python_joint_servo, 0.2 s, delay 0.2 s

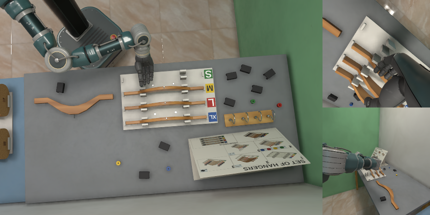R joints 69 15 -81 80 36 -100 -74, 632 -79 920, 67 -67 -32, -22 23 -95, 57, tips 15 11 124, 21 82 125, 4 83 126, -13 83 122, -28 85 110. Torso joints 710. Base. Camera 879 -219 2119, -9 10 -99, 75 66 -1
arm.servo_j([1.200, 0.269, -1.413, 1.399, 0.629, -1.743, -1.296])
arm.gripper.move(0.057)
arm.move_thumb(0.015, 0.011, 0.124)
arm.move_index(0.021, 0.082, 0.125)
arm.move_middle(0.004, 0.083, 0.126)
arm.move_ring(-0.013, 0.083, 0.122)
arm.move_little(-0.028, 0.085, 0.110)
torso.move(0.710)
base.move(0.000, 0.000, 0.000)

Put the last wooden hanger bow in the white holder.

arm.servo_j([1.118, 0.567, -1.233, 1.626, 0.914, -1.723, -1.411])
arm.gripper.move(0.056)
arm.move_index(0.021, 0.083, 0.125)
arm.move_little(-0.028, 0.086, 0.109)
